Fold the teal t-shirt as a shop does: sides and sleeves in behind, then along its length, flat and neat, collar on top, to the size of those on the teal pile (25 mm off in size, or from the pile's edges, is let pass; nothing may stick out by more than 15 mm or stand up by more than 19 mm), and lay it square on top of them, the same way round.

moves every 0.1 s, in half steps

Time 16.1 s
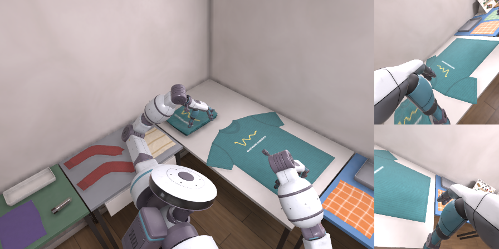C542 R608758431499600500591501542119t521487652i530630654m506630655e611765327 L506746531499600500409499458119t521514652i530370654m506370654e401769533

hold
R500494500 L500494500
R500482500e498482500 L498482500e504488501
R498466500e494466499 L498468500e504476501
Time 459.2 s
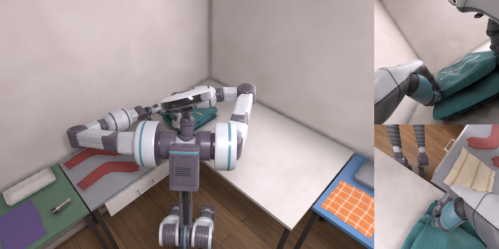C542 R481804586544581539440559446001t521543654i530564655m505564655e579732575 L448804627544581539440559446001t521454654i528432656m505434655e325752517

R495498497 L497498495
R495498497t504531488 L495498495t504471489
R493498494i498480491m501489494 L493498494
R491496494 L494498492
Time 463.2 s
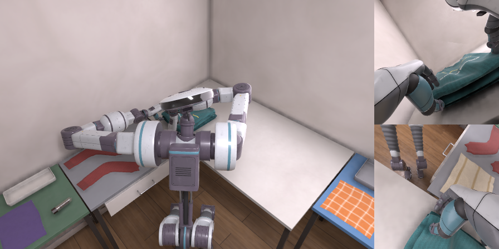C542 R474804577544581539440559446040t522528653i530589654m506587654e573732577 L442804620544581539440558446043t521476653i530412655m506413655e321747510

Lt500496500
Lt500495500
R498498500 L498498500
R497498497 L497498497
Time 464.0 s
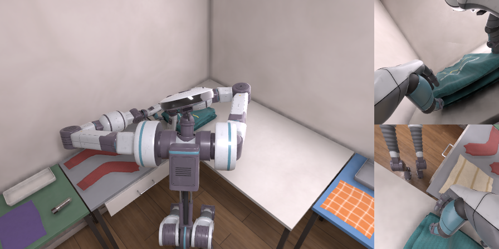C542 R473802576544581539440559446038t522529653i530587654m506587654e572731577 L441803619543581539440558446038t522471653i530412655m506413655e321745509

R483486485500500502500 L492492492
R482480483 L488488489
R483474484498500501500 L485484486
R487468486498502501500 L483482485500500502500e492458490
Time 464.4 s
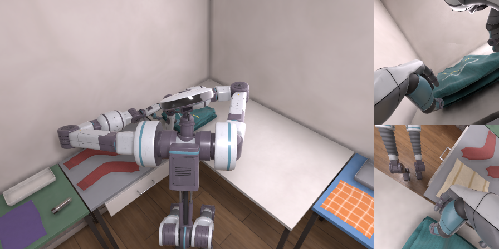C542 R469798573543581539440558445038t522529653i530587654m506587654e569730578 L438800617543581539440559446038t522471653i530412655m506413655e319741506

R495462495497504503500 L489480487
R506456501494506507500 L490476489498500501500
R515450506494512509500 L496474493495500503500
R521448507492518508500e540480489 L500472498495502505500
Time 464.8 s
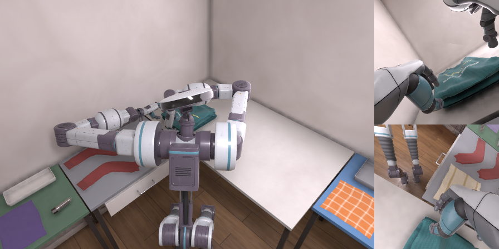C542 R470789572542584534435554447038t522529653i530587654m506587654e572727577 L436796614542582538439557445038t522471653i530412655m506413655e318734504

R525448508492520508500e545480484 L504468501494502507500e498490501
R526452511493522511500e550486481 L503466503492502508500e499496504
R529460509493522511500 L506468501489500512500
R529464509494522509500 L507464504491500512500
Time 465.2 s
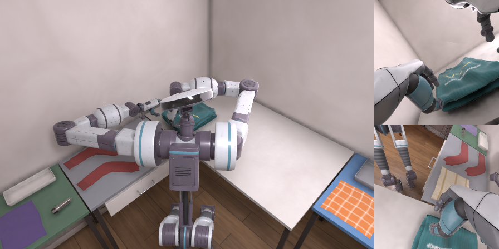C542 R475779574540589523423546455038t522529653i530587654m506587654e583724573 L436789615537587533436550442038t522471653i530412655m506413655e318732505

R531468510496522507500 L507464506489500512500
R533470510496524507500 L505466505489500512500
R534474511496526507500 L505468505489500512500
R538474512496526507500 L507470506491500510500
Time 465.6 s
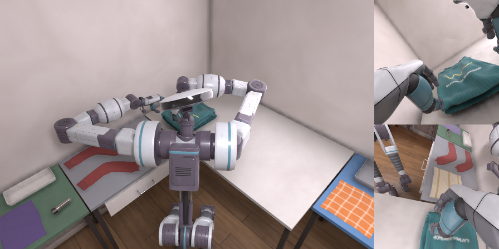C542 R482773575538592514414540468038t522529653i530587654m506587654e593723569 L437783615530592526432540439038t522471653i530412655m506413655e319731509

R540476512498528508500 L508472508491500510500
R542476513498528508500e558490467 L508474508491500510500
R544478513498528508500 L512474511491500510500
R544478513500530508500 L513474514491500510500
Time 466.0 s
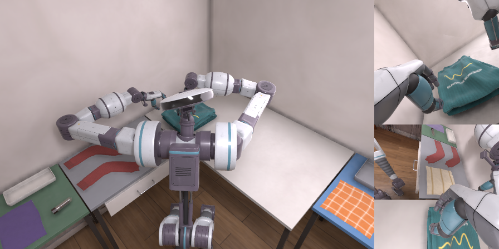C542 R490768577534594505407535485038t522529653i530587654m506587654e604722562 L439777617523595521429531437038t522471653i530412655m506413655e321730515

R544480513500530508500 L515474516491500510500
R546480515500530508500 L514476518491500510500
R546482515500530506500 L518476519491500510500e523484549
R544484515500530506500 L518476519489500510500
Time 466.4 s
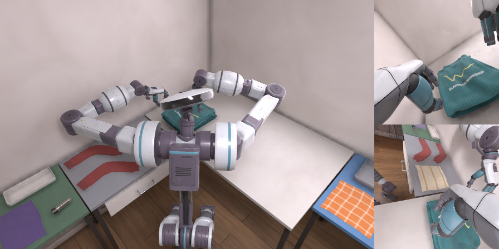C542 R500764580529596498405529507038t522529653i530587654m506587654e616722554 L442772620516598514427522435038t522471653i530412655m506413655e325728524

R544486515500530506500e547494458 L518476521491500510500
R543486517502530507500e544490457 L519478521491500510500
R541486516502530507500 L519478521491500510500
R541488516502530507500 L519478521491500510500
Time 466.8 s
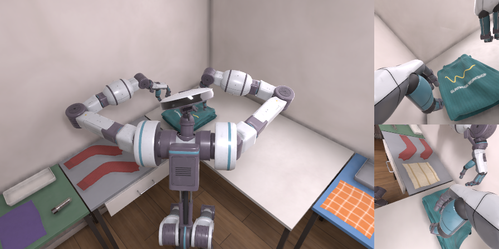C542 R507761583524597494407525525038t522529653i530587654m506587654e625721545 L445768624510599508426513434038t522471653i530412655m506413655e330725533

R541488518502528507500 L519480521491500510500
R541486518502528507500 L519478521491500510500
R541488518503528505500 L518478519491500510500
R541490518503530505500 L518480519491500510500
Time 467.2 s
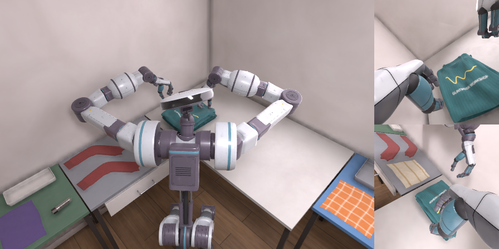C542 R517759587517598490414520547038t522529653i530587654m506587654e632721537 L449763628502600501425502434038t522471653i530412655m506413655e337722543

R541488518505530505500 L518480519491500510500
R541490518505530505500 L518482517491500510500
R541490518505528503500e528492462 L520480519493500511500
R540490520505528503500e523488465 L520480519493500511500
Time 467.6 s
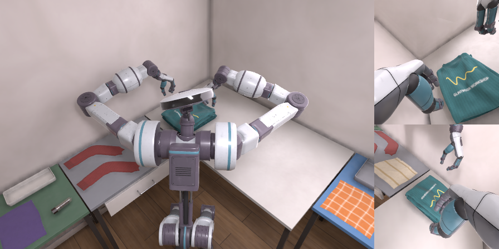C542 R525756591511599490426515565038t522529653i530587654m506587654e638721529 L452759632495600495425493434038t522471653i530412655m506413655e344718551

R540490520505530503500 L520482519491500510500
R540492520503530503500 L520482519491498510500
R540494520503530503500 L521482522492500508500
R540494522505530503500 L519482521494500509500
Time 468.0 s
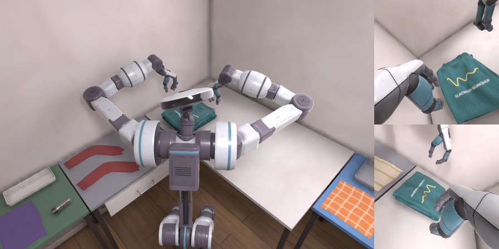C542 R533755595507599490442512580038t522529653i530587654m506587654e642720523 L456755636488599489426484434038t522471653i530412655m506413655e352714559

R536494521506526501500 L518486517494500509500
R533496518504522501500 L517486515494500509500
R525496514504520501500 L513488514494500507500
R522498512504516501500 L512490511497500505500
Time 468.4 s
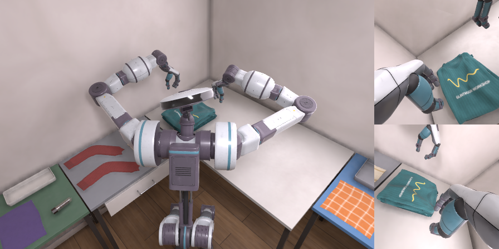C542 R540754599504600492457509590038t522529653i530587654m506587654e644720519 L459752639483597484428476435038t522471653i530412655m506413655e359711565

R515500508502512500500 L508494508
R511500507502508500500 L504496507500500502500
R505500503 L503498503
R501500502500502498500 L502500500
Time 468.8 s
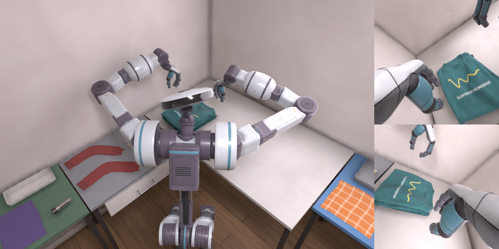C542 R543754601503600493462507592038t522529653i530587654m506587654e645720517 L461751641481597483428474436038t522471653i530412655m506413655e362710567

R500500500
hold
hold
hold
R497502497500504500500t500496500i500504500m500504500 L500504500t500504500i500497500m500496500
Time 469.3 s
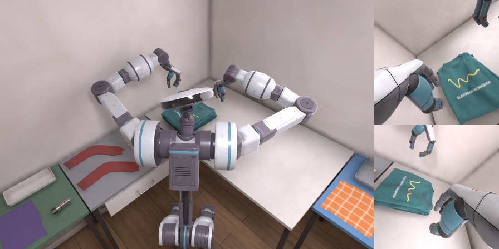C542 R543754601503600493463508592038t522529653i530587654m506587654e645720518 L461751641481597483428474436038t522471653i530412655m506413655e362710567

R493506496502508500500t500494500i500506500m500506500 L498508501t500507500i500493500m500493500
R487508495502512500500 L497514503500498498500t500510500i500490500m500490500
R482510491500516500500e495492511 L497518505503498497500t500511500i500490500m500490500
R476514488500520500500t500499500 L495522505503498497500t500510500i500491500m500491500e489510493
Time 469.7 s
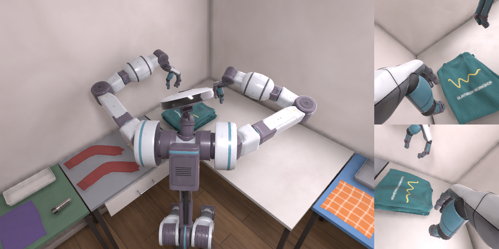C542 R540755599502600493471507595049t522523653i530593654m506593654e644720519 L460754641482597484428476435059t521481653i530402655m506402655e361712566

R472518487502524500500 L492526506503498497500e489506493
R468520486502530500500 L494526509505498495500t500503500
R467526484502534500500 L492538508505498495500
R465528485502534500500 L491540510505496495500
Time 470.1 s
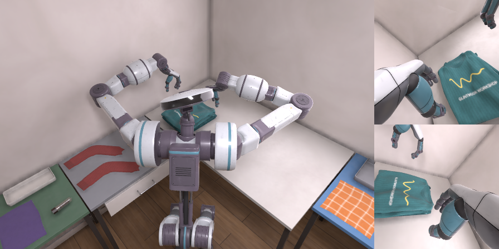C542 R535759597501600494488506599050t521523653i530593654m506593654e640719525 L459759642485598486428479433070t521487653i530397655m506397655e358715565

R465528485502534499500 L491540510503496495500
R465530485502532499500 L494536509505498495500
R465530485502532499500 L492538508505498495500
R465532485500532498500 L494538509505496495500e484516488
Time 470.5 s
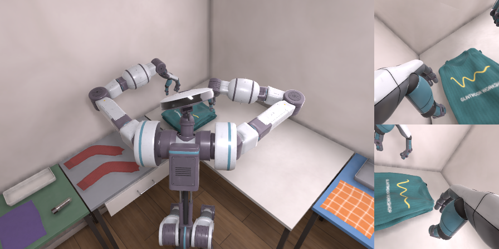C542 R527766593499600496516504599050t521523653i530593654m506593654e633721536 L458768645488599489429484431070t521488653i530397655m506397655e356720563

R466532486500532498500e453500556 L494538509505496495500e486512488
R468532488500534498500 L494538509505496495500
R466532487502534499500 L492538508505496495500
R464534487502534499500e440492557 L491538510506498493500
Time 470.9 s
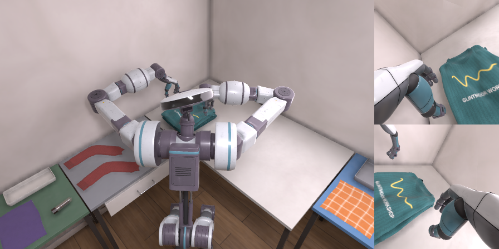C542 R521772591499600497537503593050t522523653i530593654m506593654e623722547 L457775646492599492431488429070t521488653i530397655m506397655e353723561

R464536487502536499500e437478556 L491538510506498493500
R464536489500538498500e428466556 L491536512508496494500
R466538489500536498500e427468552 L491538512507494496500
R467538490501534496500e426474550 L493538511505496495500
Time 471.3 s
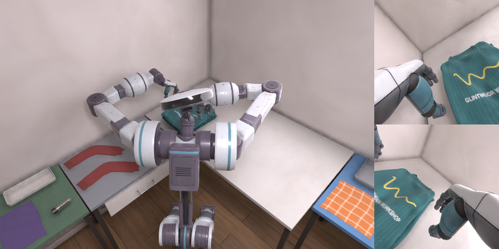C542 R513779588499600499560502580050t522523653i530593654m506593654e609716558 L455783649496600496432494427071t521488653i530397655m506397655e351727559

R469540490501532496500e431476545 L494538509505496495500
R473542491500528498500e433480537 L494540509505498495500
R477540494500524498500e445478530 L496536507505498497500
R483546494500518500500e455480522 L498540501
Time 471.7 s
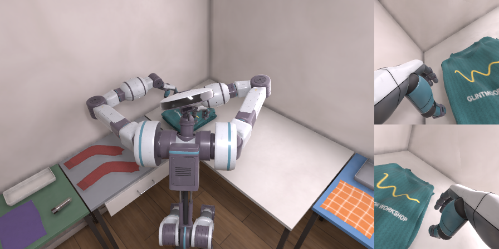C542 R506789586500600500577500563050t522523653i530593654m506593654e596712566 L454792651499600500434499425071t521488653i530397655m506397655e350731558

R489548495500512500500e461476517 L502538500
R495546497500508500500e466472512 L502534500
R497544497e471476509 L500532500
R496536499500502500500e482490508 L498528500
